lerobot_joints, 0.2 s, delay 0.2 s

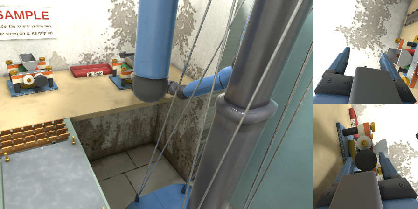R joints -23 -7 59 -6 37 -85, 487 -27 75, 89 45 0, 0 0 100, 64. L joints -27 -16 105 47 5 -133, 506 13 263, 92 -40 3, 1 -7 -100, 78. Torso joints 797. Base. Camera -438 544 572, 70 -50 -51, -52 -85 12
{"right_j1.pos": -23.1, "right_j2.pos": -6.5, "right_j3.pos": 59.3, "right_j4.pos": -6.0, "right_j5.pos": 37.3, "right_j6.pos": -85.2, "right_grip.pos": 68, "left_j1.pos": -27.2, "left_j2.pos": -16.5, "left_j3.pos": 104.7, "left_j4.pos": 46.9, "left_j5.pos": 5.3, "left_j6.pos": -133.3, "left_grip.pos": 82, "t1.pos": 797.3, "forward.pos": 0.0, "left.pos": 0.0, "turn_left.pos": 0.0}

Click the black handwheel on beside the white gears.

{"right_j1.pos": -23.1, "right_j2.pos": -6.5, "right_j3.pos": 59.4, "right_j4.pos": -6.0, "right_j5.pos": 37.3, "right_j6.pos": -85.2, "right_grip.pos": 68, "left_j1.pos": -27.7, "left_j2.pos": -16.7, "left_j3.pos": 106.9, "left_j4.pos": 70.0, "left_j5.pos": 4.8, "left_j6.pos": -156.6, "left_grip.pos": 100, "t1.pos": 797.3, "forward.pos": 0.1, "left.pos": 0.0, "turn_left.pos": 0.0}
